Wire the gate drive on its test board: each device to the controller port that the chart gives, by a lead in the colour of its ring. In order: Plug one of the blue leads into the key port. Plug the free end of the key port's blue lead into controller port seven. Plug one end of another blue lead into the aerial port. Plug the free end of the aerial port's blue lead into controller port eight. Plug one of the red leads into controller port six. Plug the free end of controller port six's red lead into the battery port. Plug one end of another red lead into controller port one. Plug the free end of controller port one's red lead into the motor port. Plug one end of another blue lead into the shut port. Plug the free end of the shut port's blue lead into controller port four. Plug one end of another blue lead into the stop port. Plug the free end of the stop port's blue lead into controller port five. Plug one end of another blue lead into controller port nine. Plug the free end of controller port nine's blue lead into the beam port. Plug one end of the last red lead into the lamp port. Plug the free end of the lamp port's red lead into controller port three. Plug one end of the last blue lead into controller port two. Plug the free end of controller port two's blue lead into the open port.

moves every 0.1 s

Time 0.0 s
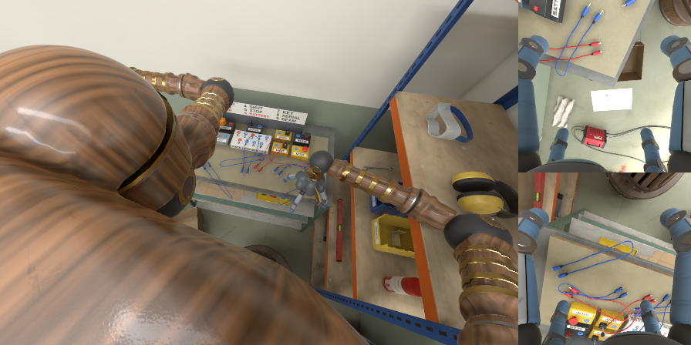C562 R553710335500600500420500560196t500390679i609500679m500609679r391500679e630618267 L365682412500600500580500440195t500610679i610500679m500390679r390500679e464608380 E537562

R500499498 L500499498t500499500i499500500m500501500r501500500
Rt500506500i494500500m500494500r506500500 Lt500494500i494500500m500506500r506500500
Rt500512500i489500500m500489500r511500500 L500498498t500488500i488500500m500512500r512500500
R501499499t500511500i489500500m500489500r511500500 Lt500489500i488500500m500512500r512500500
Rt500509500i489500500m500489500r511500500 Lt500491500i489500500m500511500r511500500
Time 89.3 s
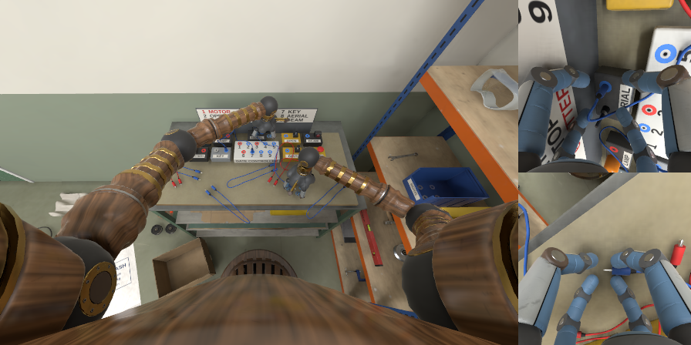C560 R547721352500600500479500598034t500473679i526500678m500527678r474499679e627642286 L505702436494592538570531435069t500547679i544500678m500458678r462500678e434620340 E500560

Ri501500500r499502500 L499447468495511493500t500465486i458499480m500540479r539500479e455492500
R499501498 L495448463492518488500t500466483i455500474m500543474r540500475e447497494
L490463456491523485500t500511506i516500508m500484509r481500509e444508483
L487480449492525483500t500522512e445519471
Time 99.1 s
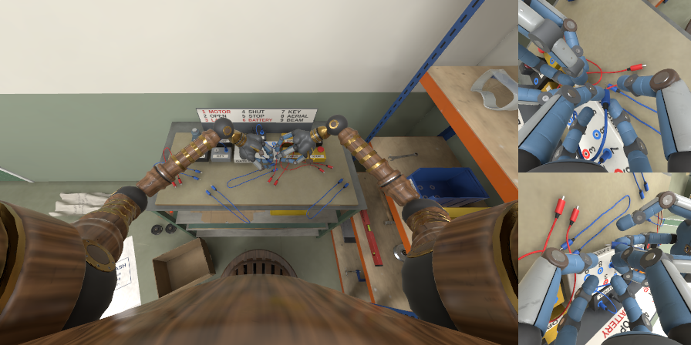C560 R527686383429571500450450571034t500473679i527500679m500527679r474500679e626641291 L510690376565576500500500400058t500539679i513500679m500461679r484500680e391646303 E500560

R503495502 Li489501493r513500493
hold
hold
hold
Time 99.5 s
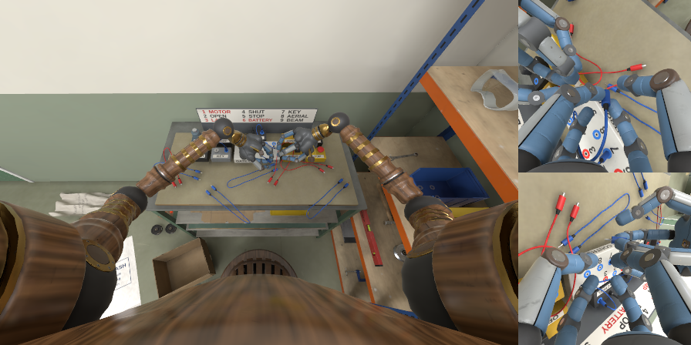C560 R528685383429571500450450571034t500473679i527500679m500527679r474500679e627639291 L510690376565576500500500400058t500539679i513500678m500461679r484500679e391646303 E500560

Lt500486500i500500501m500512501r505500500
Lt500486503i499499502m500511501r508499499
Lt500486503m500511501r511499498
Lt500484499i494499499m500511500r513499496
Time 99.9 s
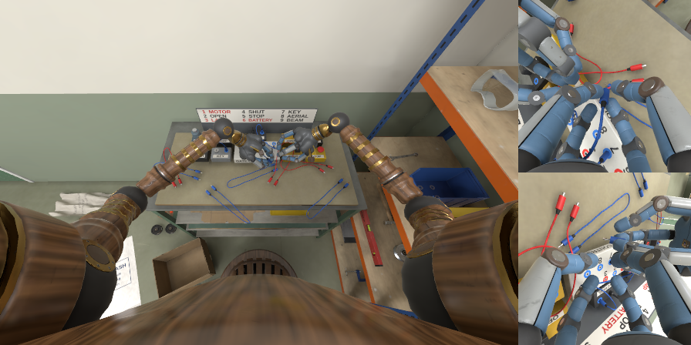C560 R528686383429571500450450571034t500473679i527500679m500527679r474500679e627639291 L510690376565576500500500400035t500525682i516500682m500471681r487500681e391646303 E500560

Li490500496m500511500r513500494
Li486500492m500511500r511500493
Lt500496499i487501493m500511498r503501497
hold
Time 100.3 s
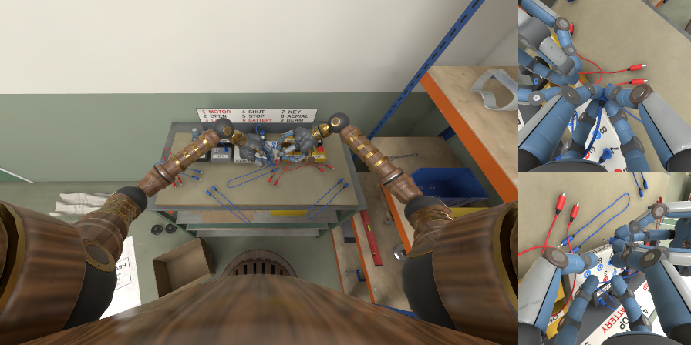C560 R528685383429571500450450571034t500473679i527500679m500527679r474500679e627639291 L510690376565576500500500400013t500514680i516499682m500481681r488499681e391646303 E500560

hold
Lt500497498m500506497r502501497
Lt500489494i483502490m500514492r515500491
Lt500482489i471502482m501526484r527500483
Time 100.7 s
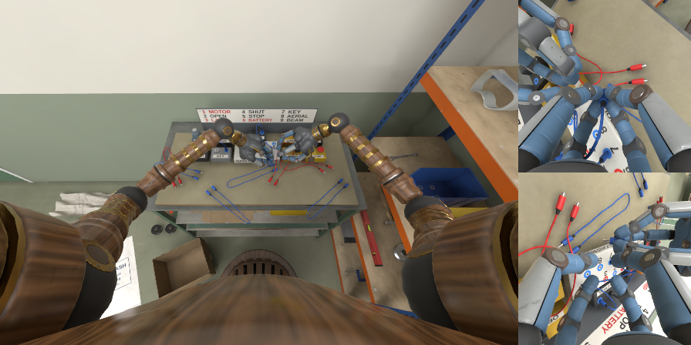C560 R528686383429571500450450571034t500473679i527500679m500527679r474500679e627639291 L510690376565576500500500400009t500514680i515498681m499485680r486500680e391646303 E500560

Lt500475484i463502473m501534476r536500475
Li463502474m501533477r535500476
Lt500481489i470502481m501525484r527500483
Lt500483490i472503482m501524485r525500485
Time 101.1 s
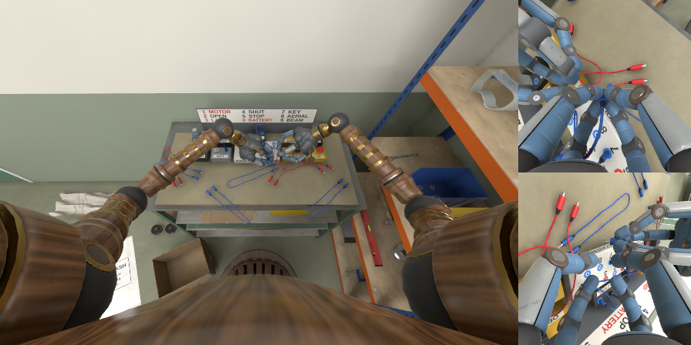C560 R528686383429571500450450571034t500473679i527500679m500527679r474500679e627639291 L510690376565576500500500400007t500513679i515498681m500486679r488500680e391646303 E500560

Li471503482r525500484
hold
hold
R507498499500500495500 L499492504498497503500
R515495499500500488500 L498486511495493508500
